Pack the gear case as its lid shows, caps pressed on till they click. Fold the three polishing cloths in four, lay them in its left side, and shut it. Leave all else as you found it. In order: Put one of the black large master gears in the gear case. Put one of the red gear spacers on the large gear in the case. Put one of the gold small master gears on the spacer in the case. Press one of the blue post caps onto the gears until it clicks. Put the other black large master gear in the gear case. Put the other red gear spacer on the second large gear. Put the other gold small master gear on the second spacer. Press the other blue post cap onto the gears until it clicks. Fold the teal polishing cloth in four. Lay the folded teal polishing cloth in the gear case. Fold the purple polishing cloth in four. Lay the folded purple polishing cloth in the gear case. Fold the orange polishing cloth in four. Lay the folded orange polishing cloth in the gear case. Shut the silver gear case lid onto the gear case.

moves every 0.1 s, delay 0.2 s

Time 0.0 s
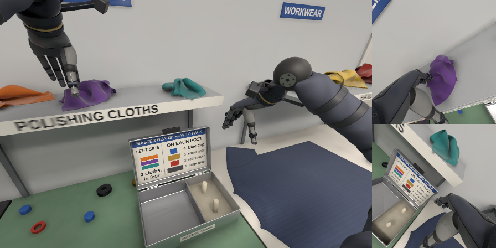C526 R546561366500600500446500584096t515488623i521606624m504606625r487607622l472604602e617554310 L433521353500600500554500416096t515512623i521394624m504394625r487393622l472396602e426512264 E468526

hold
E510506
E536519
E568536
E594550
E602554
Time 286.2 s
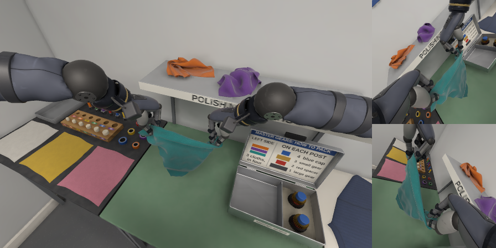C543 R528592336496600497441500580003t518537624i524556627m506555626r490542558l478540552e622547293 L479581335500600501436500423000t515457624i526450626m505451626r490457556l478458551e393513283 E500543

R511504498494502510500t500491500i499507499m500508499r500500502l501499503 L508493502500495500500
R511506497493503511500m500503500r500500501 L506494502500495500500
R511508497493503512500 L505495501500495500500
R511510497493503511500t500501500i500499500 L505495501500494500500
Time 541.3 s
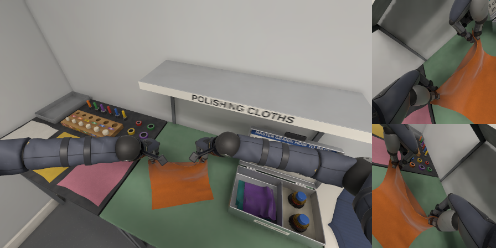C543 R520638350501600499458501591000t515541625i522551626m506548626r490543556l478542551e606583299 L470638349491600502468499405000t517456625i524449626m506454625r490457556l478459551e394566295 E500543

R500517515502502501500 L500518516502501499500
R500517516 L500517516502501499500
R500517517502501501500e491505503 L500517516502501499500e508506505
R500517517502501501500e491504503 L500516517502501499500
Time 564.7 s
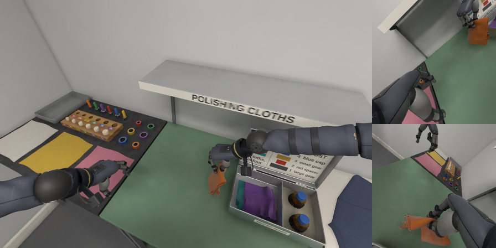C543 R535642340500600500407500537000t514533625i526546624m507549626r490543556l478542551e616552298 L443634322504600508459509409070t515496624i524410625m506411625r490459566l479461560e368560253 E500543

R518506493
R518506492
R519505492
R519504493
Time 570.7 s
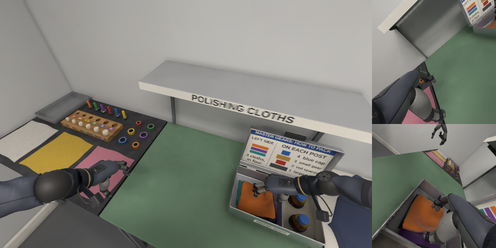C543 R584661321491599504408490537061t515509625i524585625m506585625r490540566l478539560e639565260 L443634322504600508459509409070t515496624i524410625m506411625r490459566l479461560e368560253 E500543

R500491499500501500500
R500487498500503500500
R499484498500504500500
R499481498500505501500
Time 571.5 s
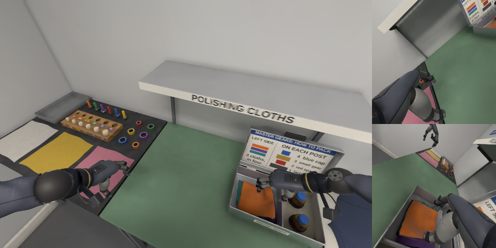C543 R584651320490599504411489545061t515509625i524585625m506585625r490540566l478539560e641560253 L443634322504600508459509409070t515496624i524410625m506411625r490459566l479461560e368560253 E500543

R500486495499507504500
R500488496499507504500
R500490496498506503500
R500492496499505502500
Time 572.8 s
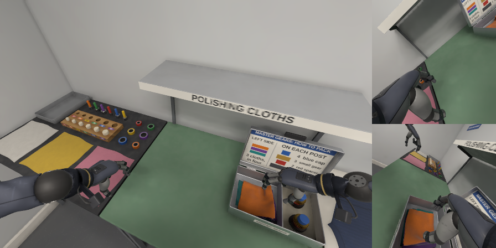C543 R583639316480598503424483563061t515509625i524585625m506585625r490540566l478539560e643555242 L443634322504600508459509409070t515496624i524410625m506411625r490459566l479461560e368560253 E500543

L501500500 B500500460
R502501499 B500500448
R502500499500501500500 B500500439
R501500499 L501500500500501500500 B500500432
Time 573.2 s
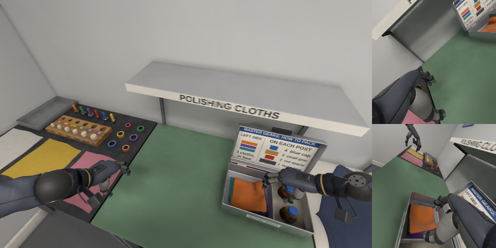C543 R583639316480598503424483563061t515509625i524585625m506585625r490540566l478539560e643555245 L443634322504600508459509409070t515496624i524410625m506411625r490459566l479461560e368560250 E500543

L501500500 B500500428
B500500427
B500500430
L500499500 B500500435
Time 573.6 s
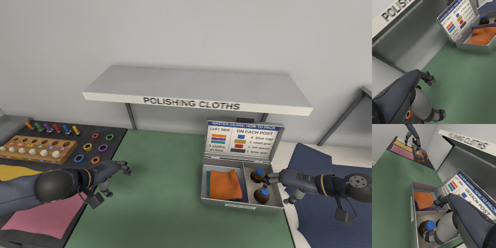C543 R584639316480598503425483563061t515509625i524585625m506585625r490540566l478539560e643554242 L443634322504600508458509410070t515496624i524410625m506411625r490459566l479461560e368560253 E500543

B500500443
B500500453
B500500466
B500500479
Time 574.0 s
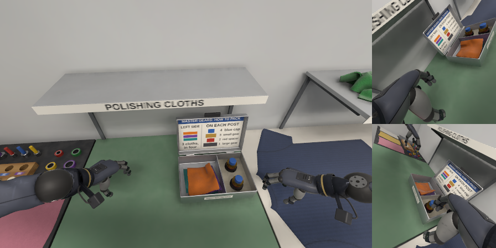C543 R583639316480598503425483563061t515509625i524585625m506585625r490540566l478539560e643554244 L443634322504600508458509410070t515496624i524410625m506411625r490459566l479461560e367560251 E500543

R499500501 L498500500
L498500499500499500500
hold
hold
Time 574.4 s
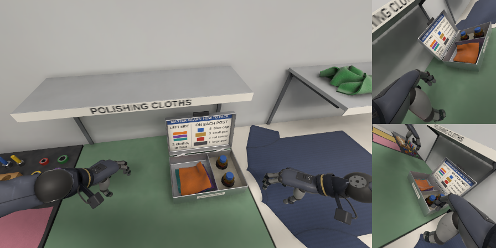C543 R583639316480598503425483563061t515509625i524585625m506585625r490540566l478539560e643554242 L443634322504600508458509410070t515496624i524410625m506411625r490459566l479461560e368560253 E500543

R500500500
hold
hold
R494498503
R487497507500500499500
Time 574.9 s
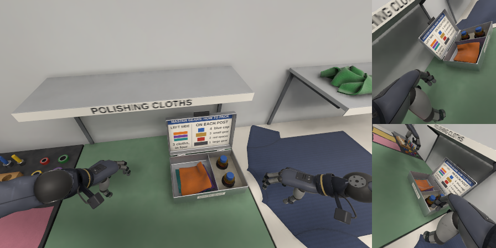C543 R583639316480598503425483563061t515509625i524585625m506585625r490540566l478539560e643555242 L443634322504600508459509409070t515496624i524410625m506411625r490459566l479461560e368560253 E500543

R481497510500500498500
R477497512500501498500
R473496514499501498500
R471496515499500497500
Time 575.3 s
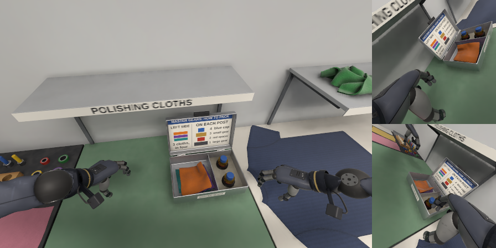C543 R578639319482598503424484563061t515509625i524585625m506585625r490540566l478539560e643556246 L443634322504600508459509409070t515496624i524410625m506411625r490459566l479461560e368560253 E500543

R470497515500500497500
R470498515500501498500
R471499515500501498500
R471499516500501497500
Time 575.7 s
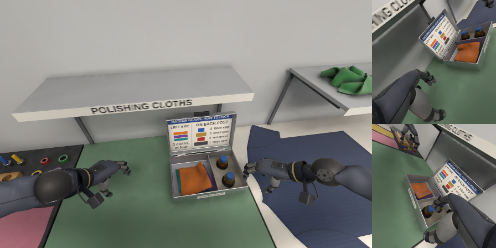C543 R568637324485599502424487564061t515509625i524585625m506585625r490540566l478539560e641559257 L443634322504600508459509409070t515496624i524410625m506411625r490459566l479461560e368560253 E500543

R472499516499503497500
R472499515499506498500
R470501514499509498500e484510529
R469503515499512497500e481514530
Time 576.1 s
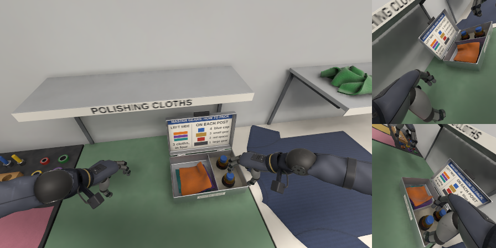C543 R553637332490599502425491566061t515509625i524585625m506585625r490540566l478539560e636563270 L443634322504600508459509409070t515496624i524410625m506411625r490459566l479461560e368560253 E500543

R468504515499513497500
R468505515499513498500
R469506515499513498500
R471508514499513497500
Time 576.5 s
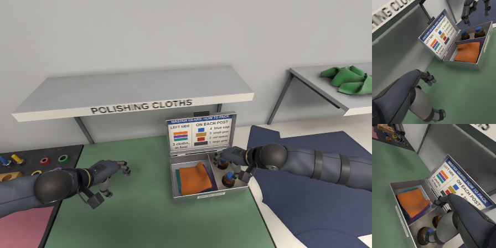C543 R542638337493600501435495576061t515509625i524585625m506585625r490540566l478539560e627569282 L443634322504600508459509409070t515496624i524410625m506411625r490459566l479461560e368560253 E500543

R474509513499513497500
R478509513499512498500
R484511511499512498500
R489512510499511498500
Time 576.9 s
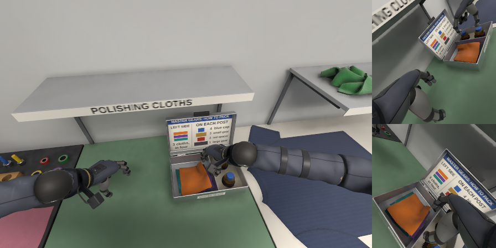C543 R529641344497600500451499587061t515509625i524585625m506585625r490540566l478539560e614578293 L443634322504600508459509409070t515496624i524410625m506411625r490459566l479461560e368560253 E500543

R493514508499508498500e483507509
R496517507499504498500
R498519506499502499500
R499521504498501500500
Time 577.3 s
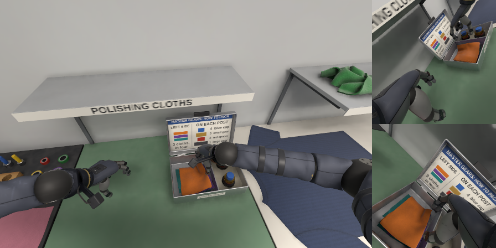C543 R522647349500600498467502594061t515509625i524585625m506585625r490540566l478539560e605583299 L443634322504600508459509409070t515496624i524410625m506411625r490459566l479461560e368560253 E500543

R499519503499501500500
R499516502499501500500
R501512501
R501510500
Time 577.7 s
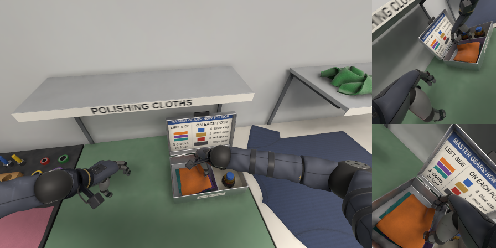C543 R521656351501600495470505595061t515509625i524585625m506585625r490540566l478539560e601587299 L443634322504600508459509409070t515496624i524410625m506411625r490459566l479461560e368560253 E500543

R501509499
R502508500
R503508501
R502508500
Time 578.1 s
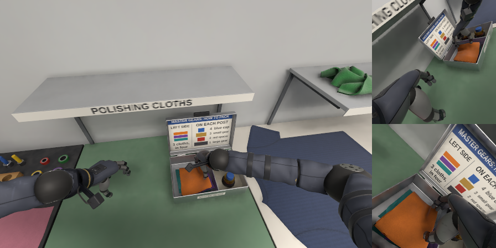C543 R521660351501600495470505595061t515509625i524585625m506585625r490540566l478539560e600589298 L443634322504600508459509409070t515496624i524410625m506411625r490459566l479461560e368560253 E500543

R502508500
R503508500
R503507501e500500501
R503506501
